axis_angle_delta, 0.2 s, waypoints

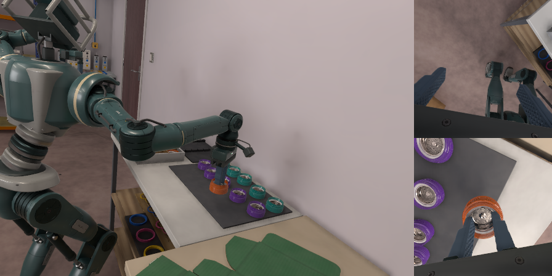R 167 -646 108, -1 -1 -100, -100 -2 1, 27. L 358 302 301, 0 0 -100, 0 -100 0, 110. Base. Camera -597 -900 499, 88 37 -30, 43 -89 15

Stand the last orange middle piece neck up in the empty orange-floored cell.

right position: 2.1 5.4 0.0; rotation: 0.79 -0.61 0.06 0.4; gripper: 3.3
left position: 0.0 0.0 -0.1
base: 0.0 0.0 0.0
